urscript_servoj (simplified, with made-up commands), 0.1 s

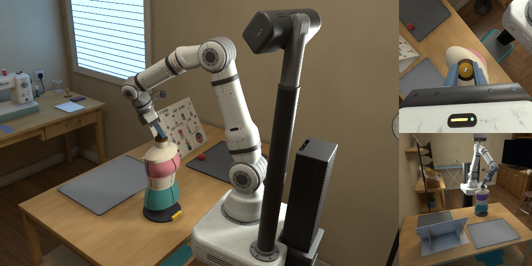R joints -3 15 108 -21 79 141, 463 -55 383, -30 -37 -88, -77 63 0, 30. Torso joints 599. Base. Camera -305 964 977, 46 -78 -42, -86 -52 4
servoj([-0.0587, 0.2608, 1.8792, -0.3679, 1.3712, 2.4588])
rq_move(187)
set_torso([0.599])
set_base([0.000, 0.000, 0.0000])

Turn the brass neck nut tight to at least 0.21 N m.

servoj([0.0261, 0.3242, 1.7884, -0.1977, 1.4878, 2.7786])
rq_move(191)
set_base([0.000, 0.000, 0.0001])
